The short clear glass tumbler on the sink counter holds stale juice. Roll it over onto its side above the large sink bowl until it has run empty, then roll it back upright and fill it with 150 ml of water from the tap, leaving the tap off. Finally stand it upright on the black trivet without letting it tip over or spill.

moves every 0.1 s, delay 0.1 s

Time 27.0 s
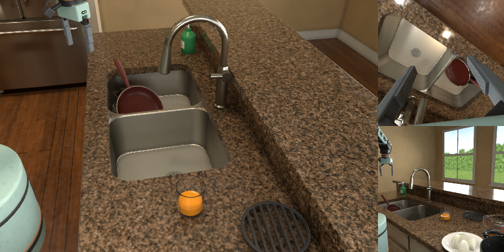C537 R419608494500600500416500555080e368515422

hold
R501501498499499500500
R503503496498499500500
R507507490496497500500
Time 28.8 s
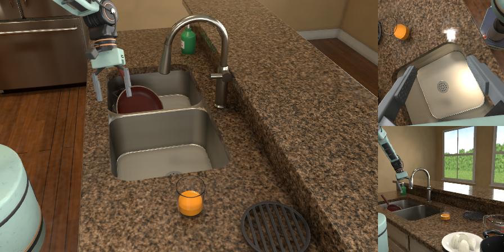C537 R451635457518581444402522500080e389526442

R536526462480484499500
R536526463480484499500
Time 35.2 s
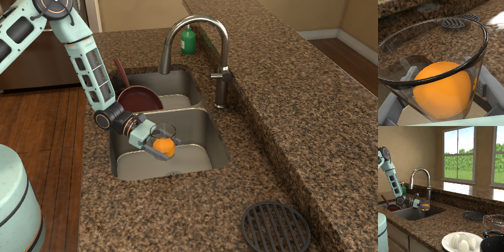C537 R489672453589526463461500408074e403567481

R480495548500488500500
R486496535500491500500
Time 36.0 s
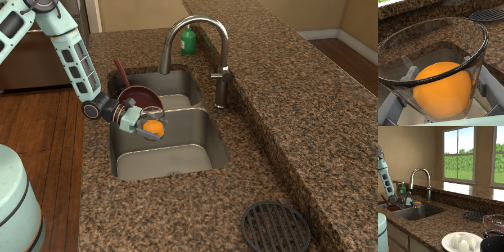C537 R482671471594526477476500403074e397565484

R500499500486497503500
R500499500475493506500
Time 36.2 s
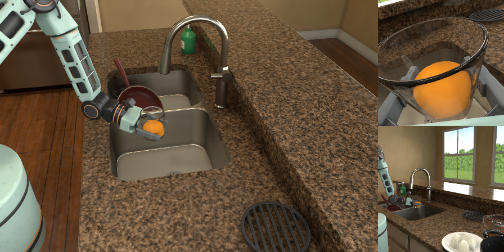C537 R482671471594526477477497403074e396565484

R499499500465490509500
R499499499457488511500
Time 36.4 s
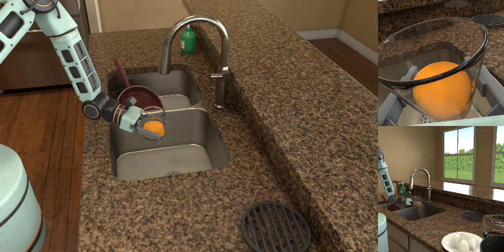C537 R483671471594526477483477404074e395566485

R499499500452487512500e488504508
R500499499451487512500
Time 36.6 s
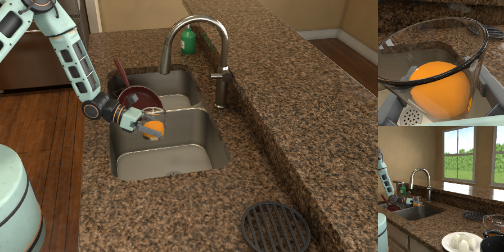C537 R482671471594526477489458410074e393567487

R500499500452487511500
R500499499455487511500
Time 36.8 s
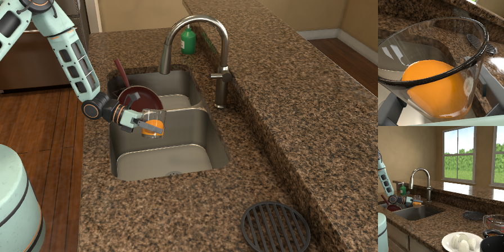C537 R483671470594526477502430429074e391567488

R499499500458488510500
R499498500461489510500
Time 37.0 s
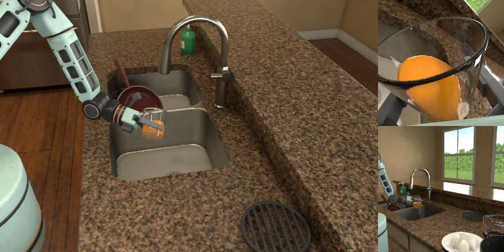C537 R482671471594526477509418444074e389568490

R499499500463490509500
R499499500466491508500
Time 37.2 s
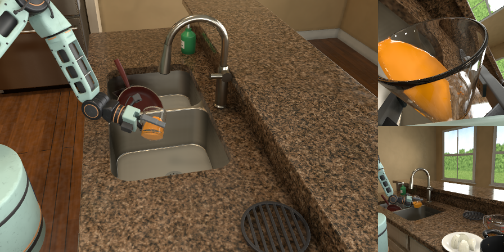C537 R482671471594526477516408463074e387569491

R500499500469492507500
R500498500472493507500
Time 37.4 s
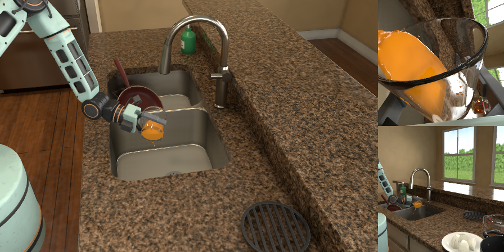C537 R482671471594526477522404483074e385570492

R500499500475493506500
R499499500478494506500
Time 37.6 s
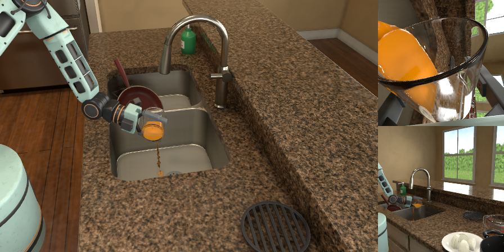C537 R482671471594526476526404499074e383571493

R499499499481494505500
R500499499485496504500
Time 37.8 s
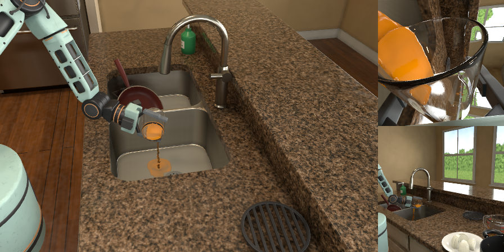C537 R482671471594526477529405512074e382571493

R500499499488497503500
R500499500492498502500
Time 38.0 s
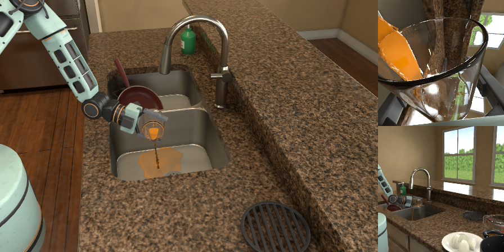C537 R482671471594526477531407521074e382572494

R499499500495498501500
R499499500497499501500
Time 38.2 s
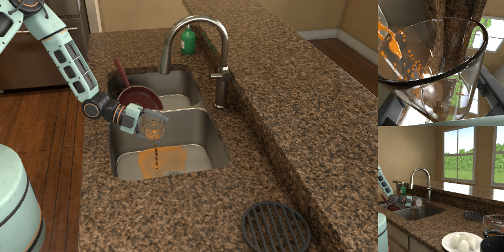C537 R482671471594526477532409525074e381572494

hold
R500499500
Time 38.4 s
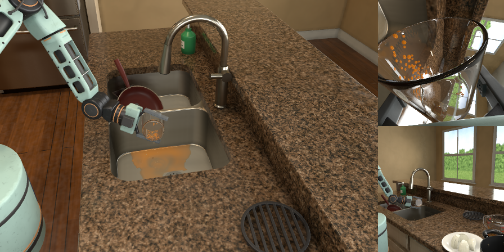C537 R482671471594526477532409527074e381572494

hold
hold
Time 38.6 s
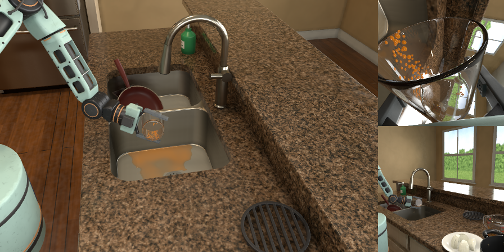C537 R482671471594526477532409528074e381572494

R500499499508502498500
R500499500518505495500
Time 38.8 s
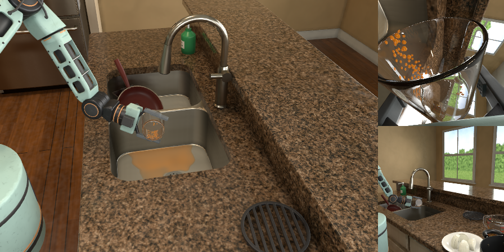C537 R482671471594526477532409527074e381572494

R500499500533509492500
R500499500544512489500
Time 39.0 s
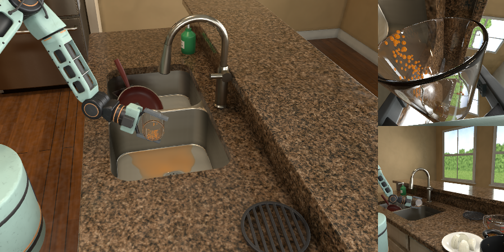C537 R482671471594526477530406517074e383571493

R500499499555515486500
R499499499561517485500
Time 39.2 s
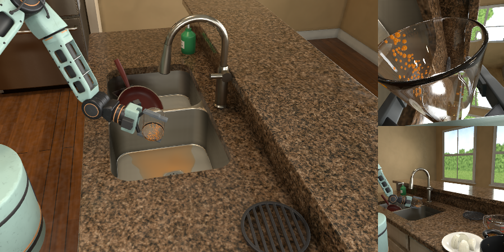C537 R482671471594526477525404490074e385570492

R499499499565518484500
R500499500566518484500
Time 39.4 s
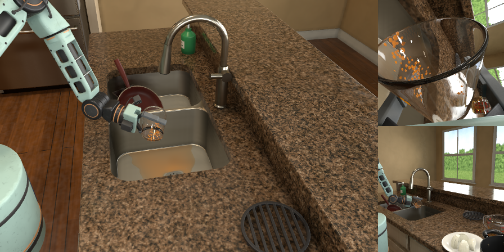C537 R482671471594526477514411456074e388568490

R500499499565518484500
R501499500561517485500
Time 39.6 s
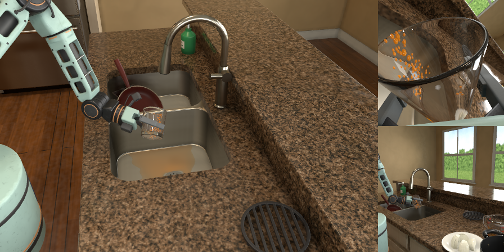C537 R482671471594526477500433426074e392567487

R503498503549513488500
R507496507535509491500
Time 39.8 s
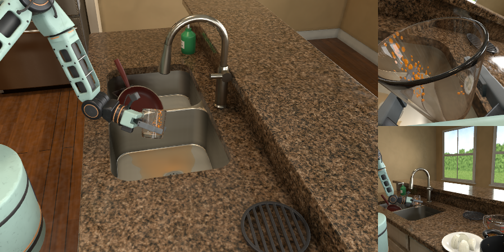C537 R482671471594526477488462408074e394566486

R512495512524505494500
R516493517518502496500
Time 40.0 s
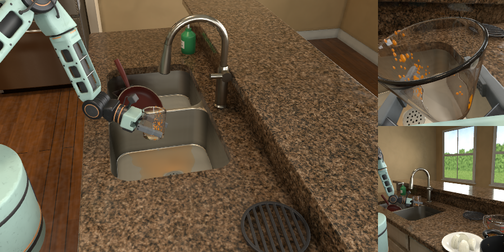C537 R484670472594526477482481404074e396565485

R522491524515497497500
R527489530511492498500
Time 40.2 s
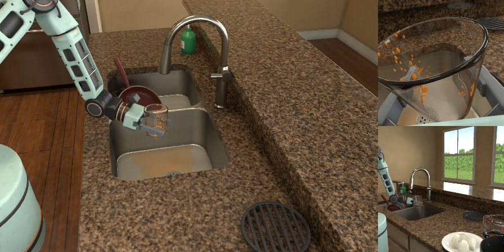C537 R486669475594526478480491402074e397565484

R533487538507486499500
R537485543504481500500
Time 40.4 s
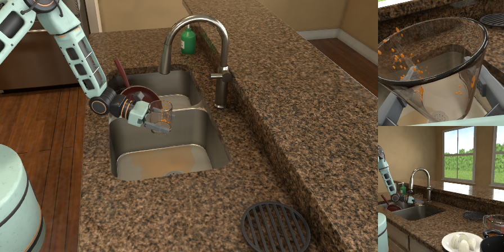C537 R491668480595526484484498401074e399565483

R540484546501478500500
R541483548500476500500
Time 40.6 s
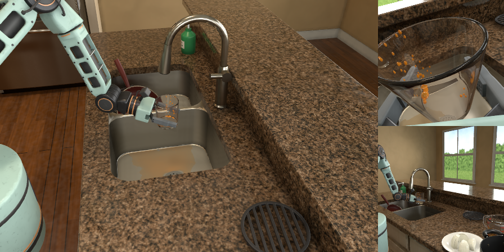C537 R497665487596526495495500400074e401564481

R540484548500476500500
R539484548500476500500
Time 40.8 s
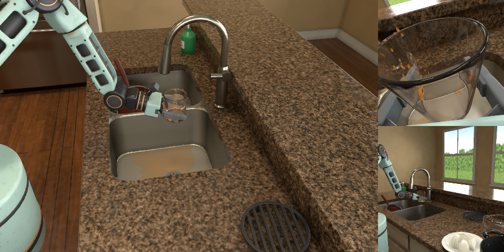C537 R504663495596526507508500400074e404564479

R535485543500478500500
R530487537500481500500
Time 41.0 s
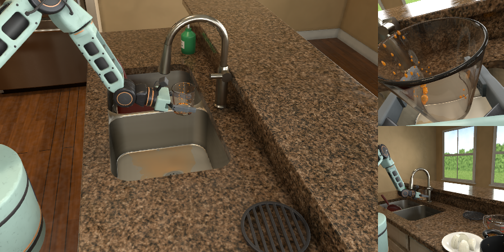C537 R512660504594526523523500403074e408564476

R522490528499485500500
R514493519500490500500
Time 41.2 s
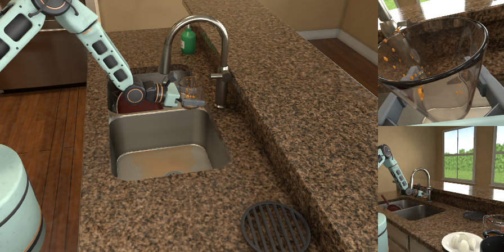C537 R516658509591526531532500405074e411564474

R507495510499494500500
R502498504500497500500
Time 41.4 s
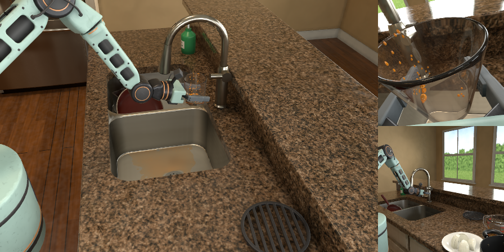C537 R518658512590526535536500407074e412564473

R501498501
R500499500
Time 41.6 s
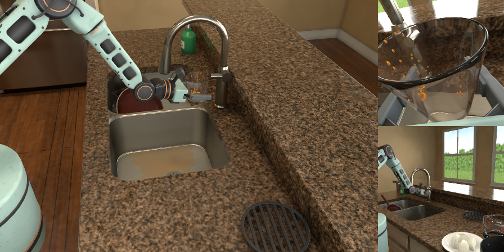C537 R518657512590526536537500407074e413564473

hold
hold
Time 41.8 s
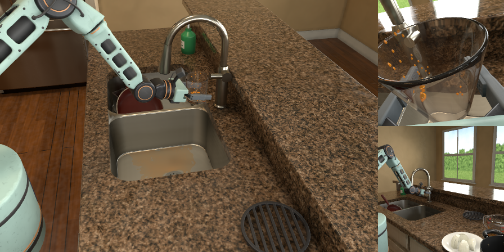C537 R518657512590526536537500407074e413564472

hold
R502499501
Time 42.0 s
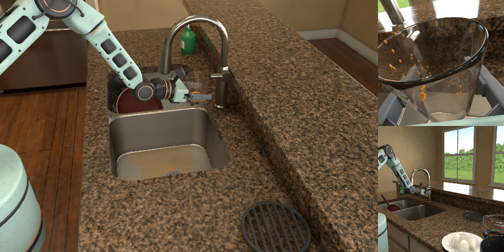C537 R518657512590526536537500407074e413564473

R506499502
R512500505
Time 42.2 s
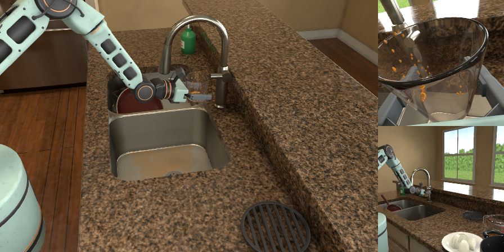C537 R518657512590526536537500407074e413565473

R517500507
R521500509
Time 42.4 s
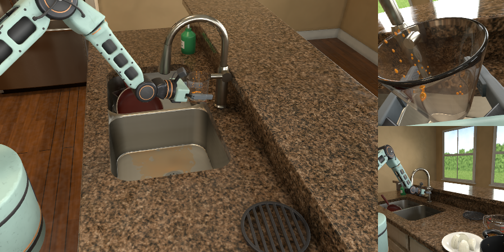C537 R520658513590526536537500407074e414566473

R522499509
R520497507
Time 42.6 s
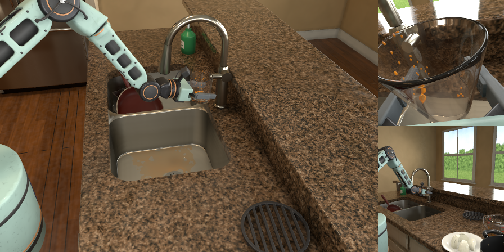C537 R524658515590526536537500407074e416568473

R516494506
R509490504
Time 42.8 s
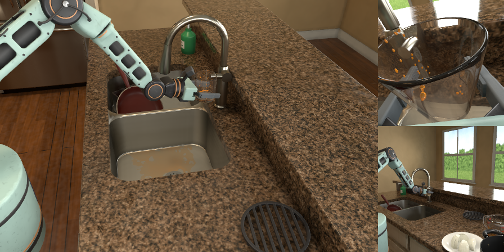C537 R528658516590526536537500407074e417570473

R504488502
R501486500
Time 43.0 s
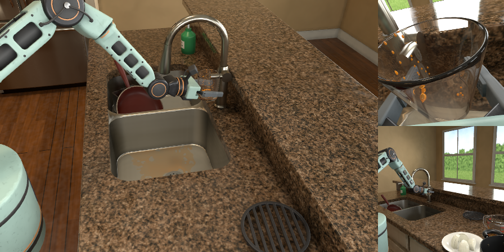C537 R529656517590526536537500407074e417569472

R500486499
R500488500
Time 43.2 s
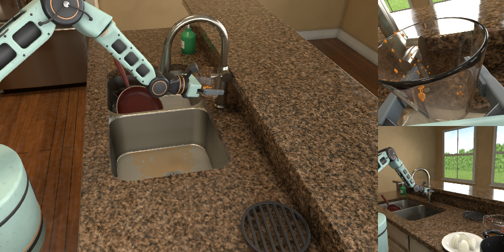C537 R529655517590526536537500407074e416568472

R500490500
hold
